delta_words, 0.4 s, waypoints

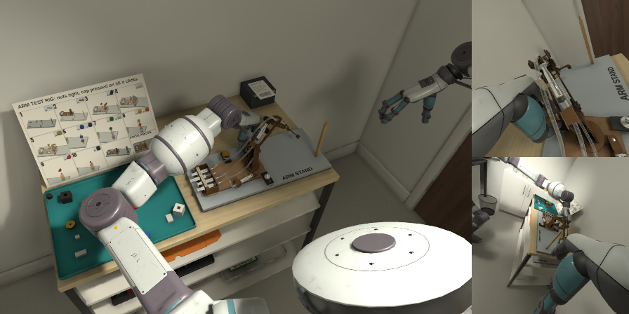R 605 793 903, -1 100 0, -100 -1 -1, 119, tips 21 -14 152, 30 130 154, 6 130 155. L 78 936 915, 2 100 3, -59 4 -81, 16, tips 21 -36 153, 34 -74 155, 9 -71 155. Base. Camera 1015, 3 75 67, 100 -4 0

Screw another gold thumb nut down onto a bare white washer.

R near 1t500500500i500500500m500500500 L down 4 tipnear 1 close 14t502483495i498512496m500506497 B500500500
